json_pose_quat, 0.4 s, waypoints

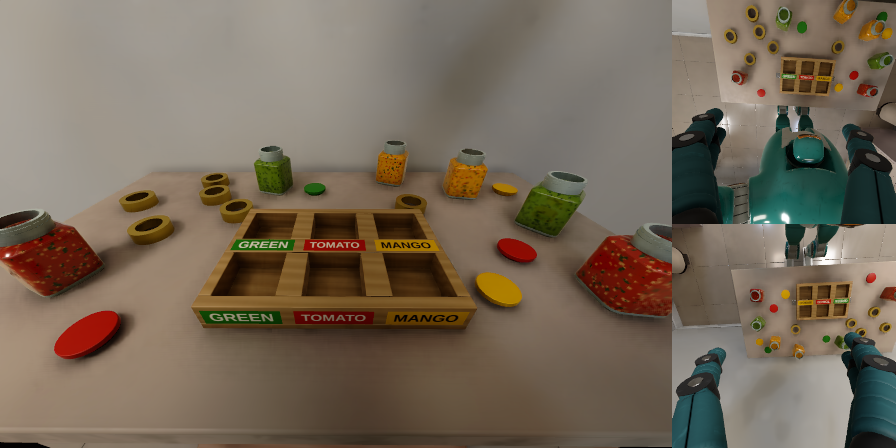R 402 -177 452, 0 0 -100, 0 100 0, 126, tips 0 -75 146, 12 74 147, -12 74 147. L 358 101 458, 0 0 -100, 0 -100 0, 126, tips 0 75 145, 12 -74 147, -12 -74 147. Base. Head 0 35. Camera 196 0 194, 82 0 -57, 0 -100 0
{"right": {"position": [0.402, -0.177, 0.452], "rotation": [0.001, -0.001, -1.000, -0.001], "gripper": 0.126, "thumb": [0.000, -0.075, 0.146], "index": [0.012, 0.074, 0.147], "middle": [-0.012, 0.074, 0.147]}, "left": {"position": [0.358, 0.101, 0.458], "rotation": [0.000, -1.000, -0.001, 0.001], "gripper": 0.126, "thumb": [0.000, 0.075, 0.145], "index": [0.012, -0.074, 0.147], "middle": [-0.012, -0.074, 0.147]}, "base": [0.000, 0.000, 0.000], "head": [-0.001, 0.609]}

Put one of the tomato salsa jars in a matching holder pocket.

{"right": {"position": [0.401, -0.178, 0.405], "rotation": [0.000, 0.036, -0.999, -0.001], "gripper": 0.107, "thumb": [0.000, -0.063, 0.146], "index": [0.012, 0.062, 0.147], "middle": [-0.012, 0.062, 0.147]}, "left": {"position": [0.358, 0.102, 0.412], "rotation": [0.001, -1.000, -0.020, 0.001], "gripper": 0.106, "thumb": [0.000, 0.062, 0.146], "index": [0.012, -0.060, 0.147], "middle": [-0.012, -0.060, 0.147]}}
